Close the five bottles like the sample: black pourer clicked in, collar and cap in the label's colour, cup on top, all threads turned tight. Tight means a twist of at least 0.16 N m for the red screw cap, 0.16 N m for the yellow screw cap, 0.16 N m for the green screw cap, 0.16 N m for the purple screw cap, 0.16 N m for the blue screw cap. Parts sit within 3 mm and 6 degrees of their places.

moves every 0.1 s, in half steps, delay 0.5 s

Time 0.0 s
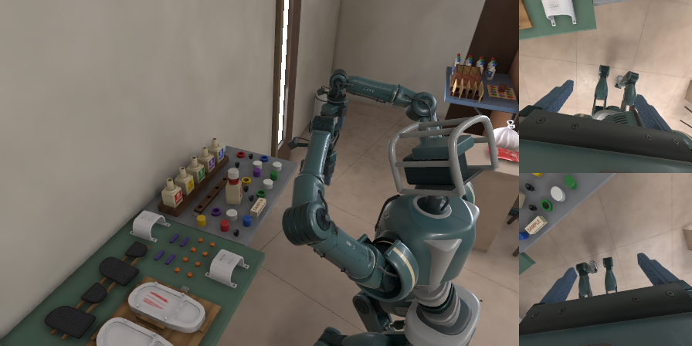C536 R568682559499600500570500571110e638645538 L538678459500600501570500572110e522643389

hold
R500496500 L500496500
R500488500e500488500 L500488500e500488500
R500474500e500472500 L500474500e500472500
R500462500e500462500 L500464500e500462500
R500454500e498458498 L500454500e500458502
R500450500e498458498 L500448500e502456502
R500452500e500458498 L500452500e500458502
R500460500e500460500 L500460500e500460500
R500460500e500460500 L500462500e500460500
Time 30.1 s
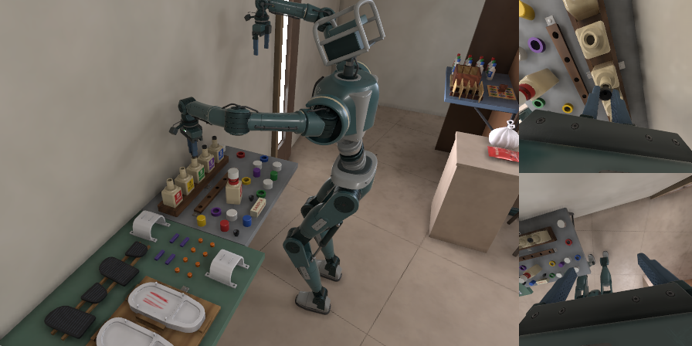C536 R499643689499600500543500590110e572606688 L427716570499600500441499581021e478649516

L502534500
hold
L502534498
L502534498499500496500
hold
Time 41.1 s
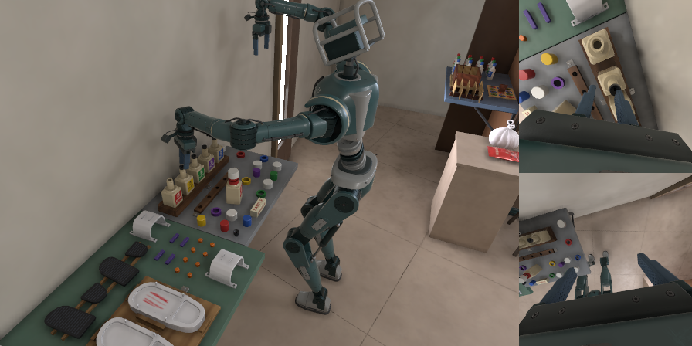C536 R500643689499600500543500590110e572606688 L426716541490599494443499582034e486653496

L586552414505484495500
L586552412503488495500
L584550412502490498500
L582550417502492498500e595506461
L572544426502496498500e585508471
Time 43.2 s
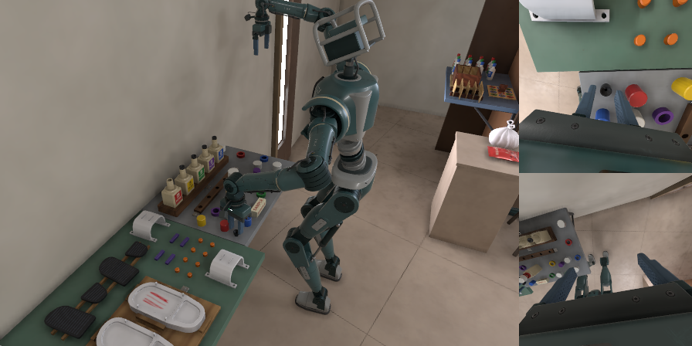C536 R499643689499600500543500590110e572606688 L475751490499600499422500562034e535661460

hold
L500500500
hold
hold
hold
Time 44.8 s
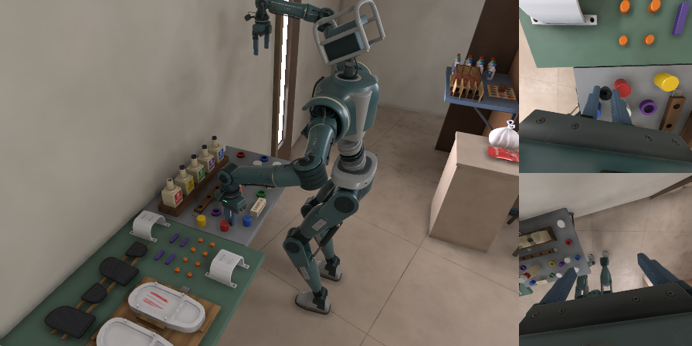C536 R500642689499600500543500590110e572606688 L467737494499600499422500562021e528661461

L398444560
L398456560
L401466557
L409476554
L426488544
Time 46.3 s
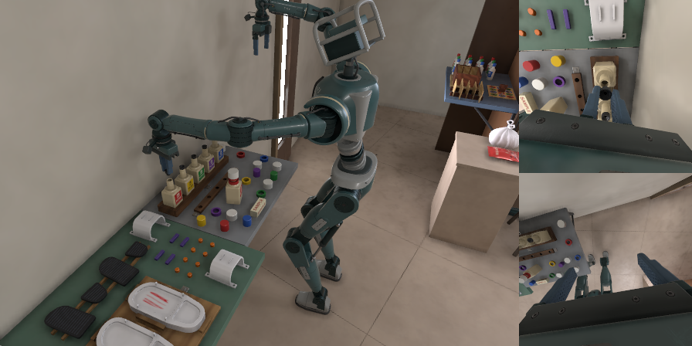C536 R500642689499600500543500590110e572606688 L409711529499600500422499562021e481655507

hold
L502510498
L504520497
L502524500
L500522500
L500522502
L500522502
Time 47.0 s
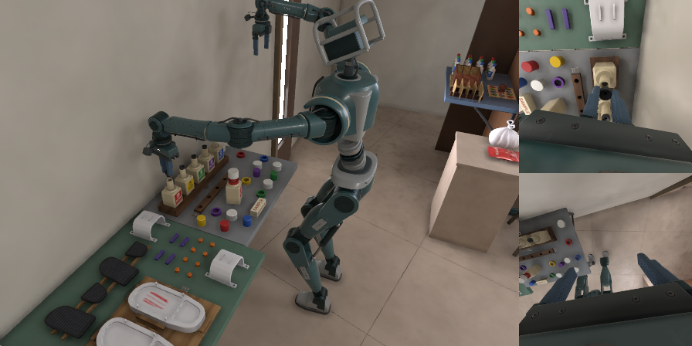C536 R500643689499600500543500590110e572606688 L409711529499600500422499562021e481655507

L500524500
L500520498
L500526498
L500534498
L500536498
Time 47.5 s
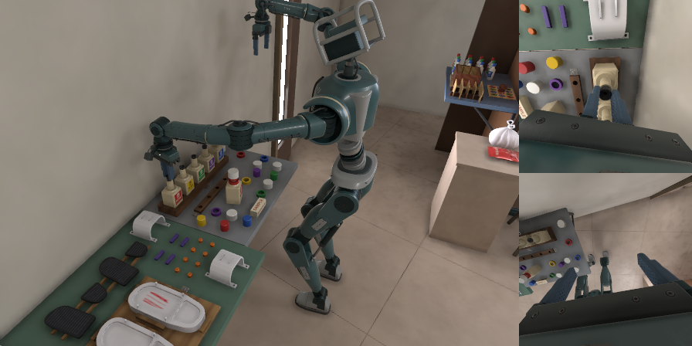C536 R500643689499600500543500590110e572606688 L409718529499600500422499562021e481658507

hold
hold
L502520498
L502506498500500498514
L502504498
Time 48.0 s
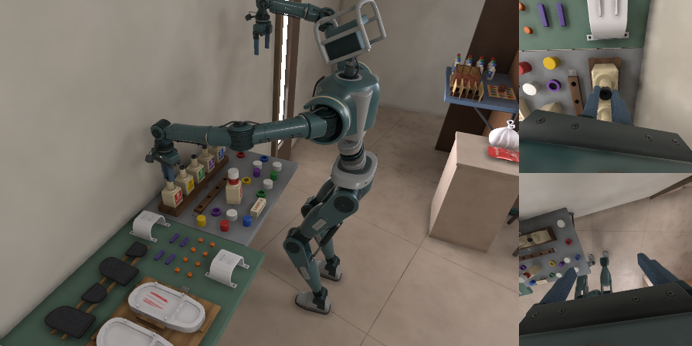C536 R500642690499600500543501590110e572606688 L409719529498600500422498562020e481659507

hold
R502498500
L498496500
L498486500
L502476502500504500522
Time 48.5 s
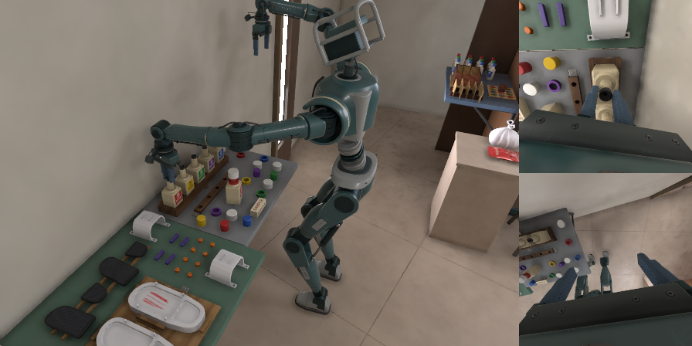C536 R499643689499600500543500590110e572606688 L409720529499600500422500562034e481659506

L518474501500514500500
L536482501500528500500e522484456
L560508497500546500500e533490436
L578536494500562498500
L591564486500568498500
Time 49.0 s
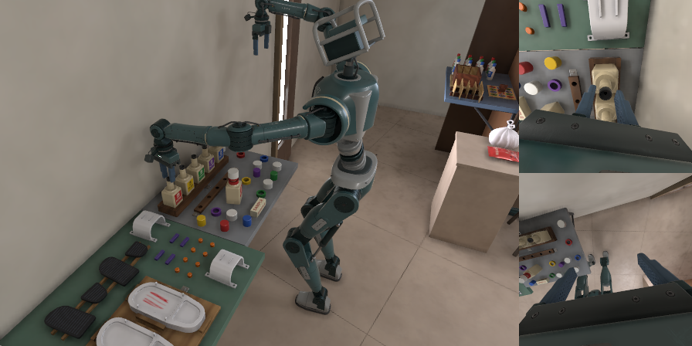C536 R499642689499600500543500590110e572606687 L409717529499600500422499563035e481658506

L594580480500562500500
L596588477502550500500
L592586480502534498500
L580576482500520498500
L566564484500512500500
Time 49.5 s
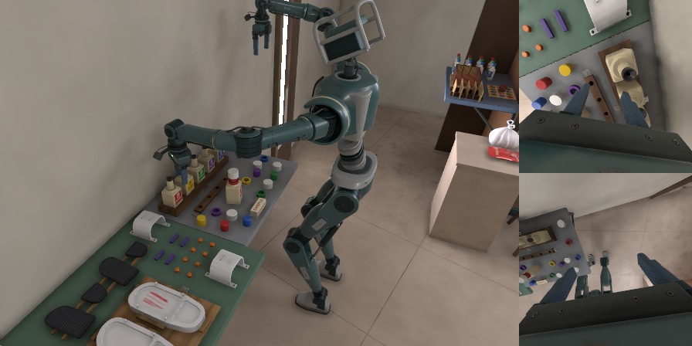C536 R499643689499600500543500590110e572606688 L429725527499600499464500593056e490657489

L545544489500506500500
L529528494
L512514498
L504508499
hold
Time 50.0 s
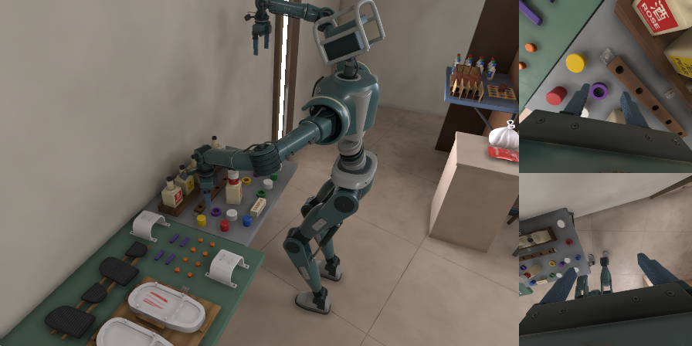C536 R499642689499600500543500590110e572606688 L449744522498600500488500599056e503662476

hold
hold
L498514500
L498530500502500500500
L500534500
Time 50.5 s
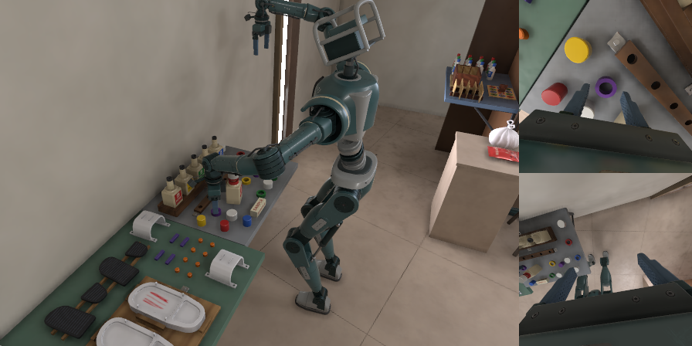C536 R499642689499600500543500590110e572606688 L453748521499600500488500599056e504663475

L500526500
L500514500
hold
hold
L500500500500500500480
hold
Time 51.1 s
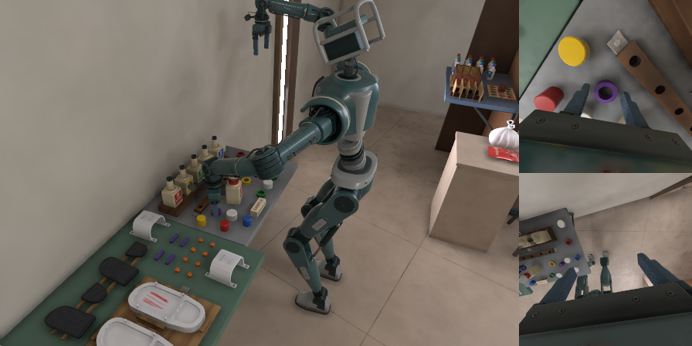C536 R499642689499600500543500590110e572606688 L453754521499600500488499599056e502664477

hold
hold
hold
hold
L500488500500500500495
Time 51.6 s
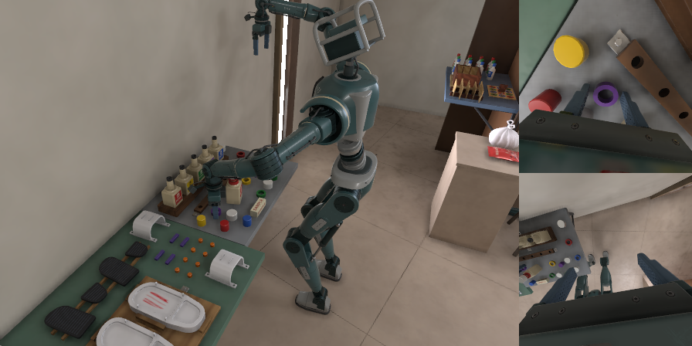C536 R499642689499600500543500590110e572606688 L453755521499600500488499599048e502665477

L500474500
L497454509
L493436521
L487430545
L480432570e464484530
L475434591e448482546
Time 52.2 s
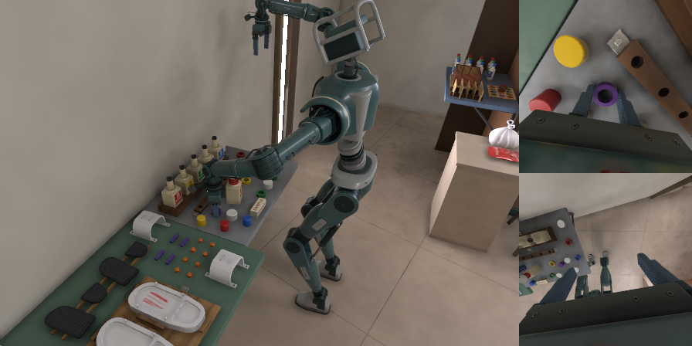C536 R499643689499600500543500590110e572606688 L453752521499600500488499599040e503664476

L473436599e444482557
L473438601
L473438603500502500500
L473440605
L472442607
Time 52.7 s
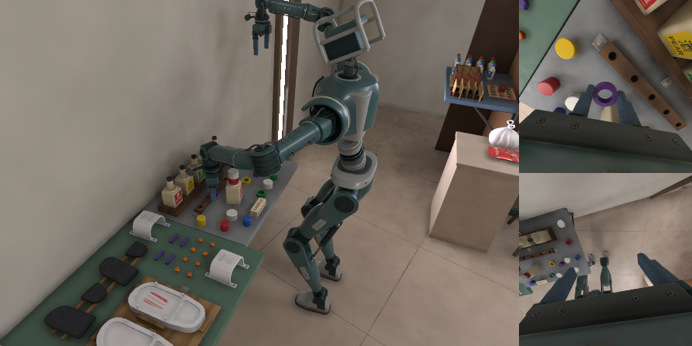C536 R499643689499600500543500590110e572606688 L449734536499600501489499599040e497660481

L470448608
L471458603
L476470597
L480484580
L486494555
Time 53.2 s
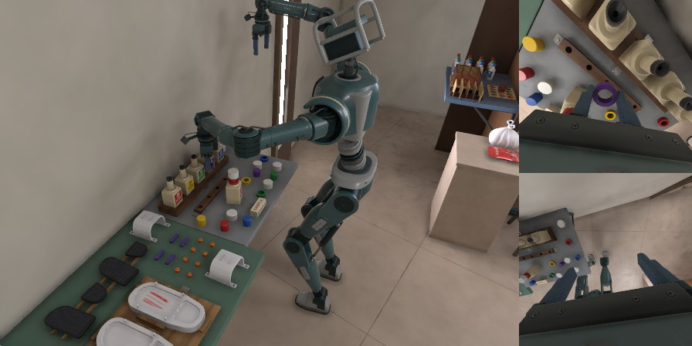C536 R499642689499600500543500590110e572606688 L441717565499600500489500599040e483655502

L491500532
L496506513
L499510504e501494504
L500508500e500498500
L500504500e500500500
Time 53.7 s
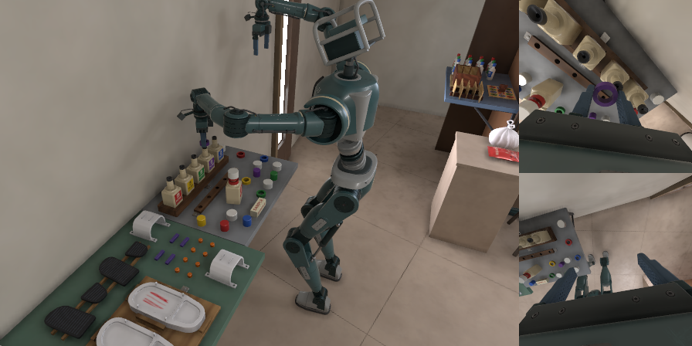C536 R499643689499600500543500590110e572606688 L436710588499600500489500599040e476653525

L500504498
L500504498
L500502500
hold
hold
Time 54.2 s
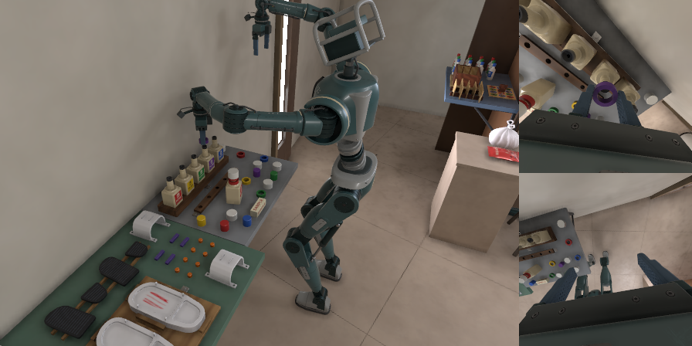C536 R499642689499600500543500590110e572606688 L435712590499600500489499599040e476653527

L500510500
L500520500
L500532500502500500500
L500542500
L502546500
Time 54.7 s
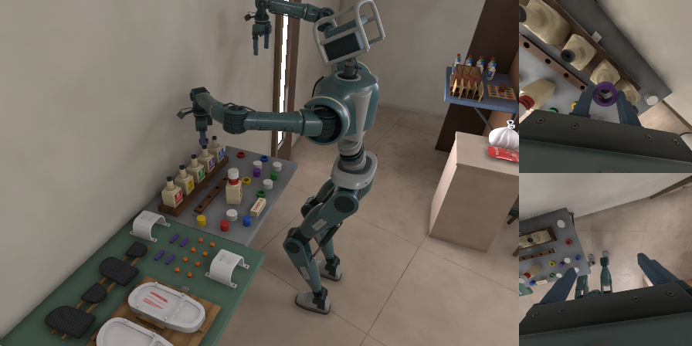C536 R499643689499600500543500590110e572606688 L435712590499600500489499599040e476653527

L502546500
L500538500
L500530500
L500520500
L500510500500500500514
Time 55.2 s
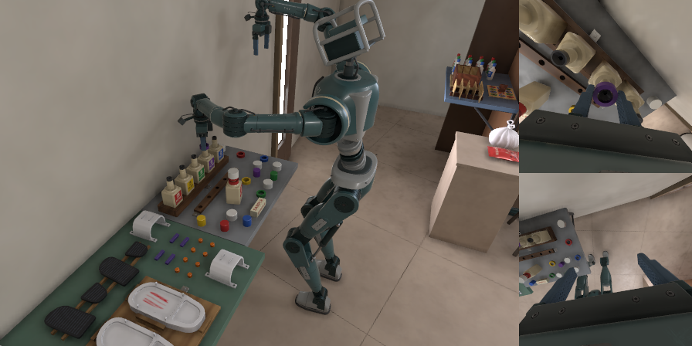C536 R499642689499600500543500590110e572606688 L435722590499600501489499599040e476657527

L500504500
hold
hold
hold
hold
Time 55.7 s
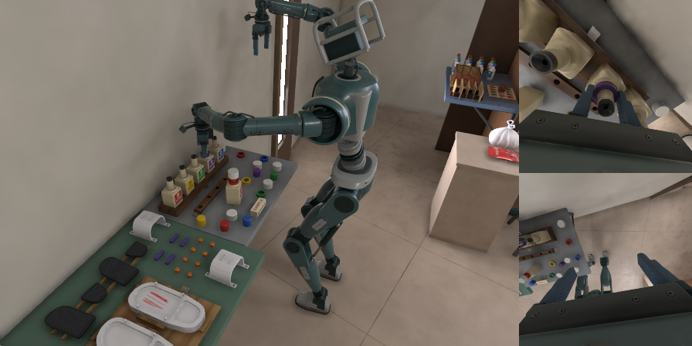C536 R500642689499600500543500590110e572606688 L435728590499600501489499599043e476661527

L500488500
L502474500498498500500
L510464500
L523466503
L547488505500496500500
L570512510500494500500
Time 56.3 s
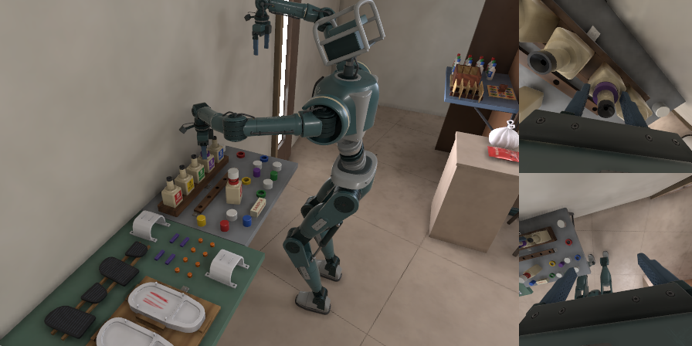C536 R499643689499600500543500590110e572606688 L435728590499600501489499599054e476660527

L590530521500492498500
L604540533500490498500
L608544546500492500500
L605544555500492500500e494510543
L604544559500492500500e495514557
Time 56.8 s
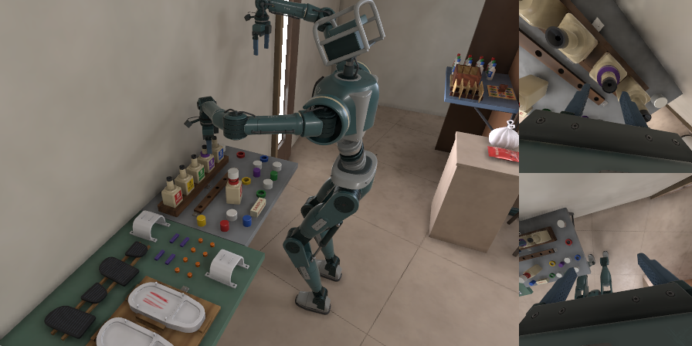C536 R499642689499600500543500590110e572606688 L445723591499600501486499599054e476658523

L602544561500494500500
L602544561
L596540560
L585538552502498500500
L569532542
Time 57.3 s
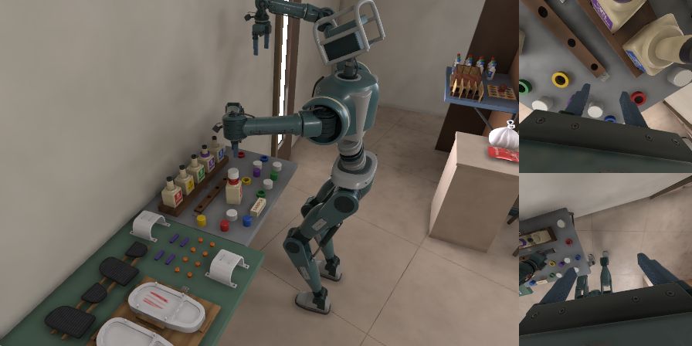C536 R500643689499600500543500590110e572607687 L477737605498600500478500597054e476661531

L545520528
L527512518
L513508508
L505506503
hold
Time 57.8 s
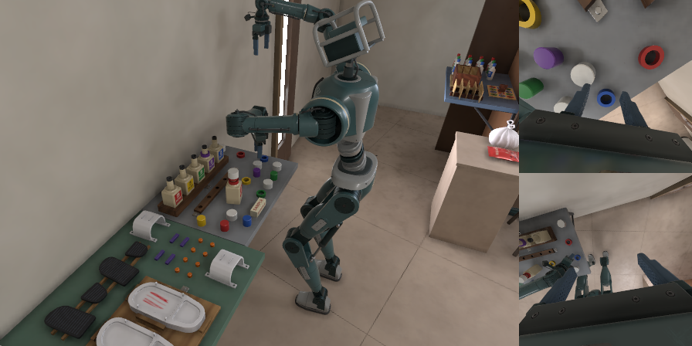C536 R500642689499600500543500590110e572607687 L500747619498600500476499597054e477669550

hold
hold
L500516498498500498500
L500530498
L500532500
